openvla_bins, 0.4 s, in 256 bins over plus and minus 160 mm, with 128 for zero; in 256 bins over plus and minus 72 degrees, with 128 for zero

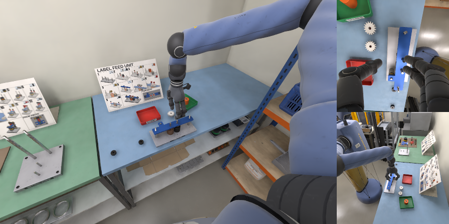R 39 -5 768, 0 71 70, 44 63 -64, 56, tips 0 -40 177, 15 38 178, -15 39 179. Base. Camera 674, 0 -72 -70

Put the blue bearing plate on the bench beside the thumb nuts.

118 150 109 128 128 128 93 128 128 128 128 128 128 128 128 128 128 128 128
